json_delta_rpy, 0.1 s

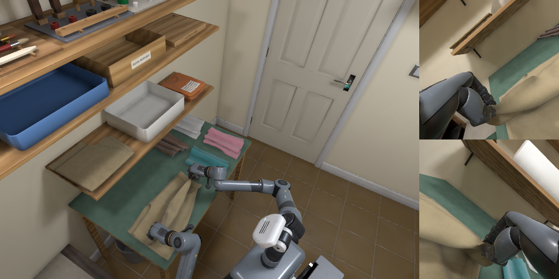R 683 -146 99, 37 11 -92, 88 28 39, 0, tips 17 30 123, 23 46 123, 6 48 125, -13 48 121. L 508 215 140, 35 11 -93, -88 -29 -37, 0, tips 15 -31 123, 23 -46 123, 6 -46 124, -13 -48 121. Base. Camera -28 474 1365, 48 -51 -71, -68 -73 7

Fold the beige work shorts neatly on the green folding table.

{"right": {"position": {"x": -5.1, "y": -1.2, "z": -6.1}, "rotation": {"roll": -0.2, "pitch": 1.0, "yaw": 0.0}}, "left": {"position": {"x": -8.6, "y": -2.0, "z": -11.3}, "rotation": {"roll": -0.6, "pitch": 1.4, "yaw": 0.0}}}
